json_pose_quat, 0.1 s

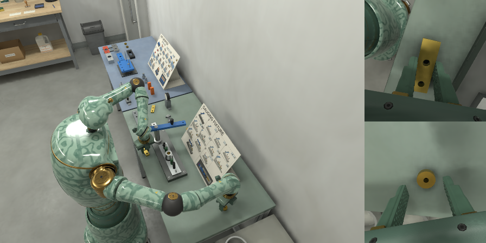R 594 -437 47, -1 0 -100, 94 34 -1, 52. L 324 82 23, -4 15 -99, 99 17 -1, 24. Base. Camera 182 -898 1252, 26 65 -71, 92 -39 -2
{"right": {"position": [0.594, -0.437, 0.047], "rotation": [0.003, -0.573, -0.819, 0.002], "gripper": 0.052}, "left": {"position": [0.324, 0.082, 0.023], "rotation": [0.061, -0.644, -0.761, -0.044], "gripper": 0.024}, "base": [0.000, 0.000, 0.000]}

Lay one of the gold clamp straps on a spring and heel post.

{"right": {"position": [0.594, -0.438, 0.047]}, "left": {"position": [0.328, 0.058, 0.059], "rotation": [0.061, -0.654, -0.753, -0.045], "gripper": 0.000}}
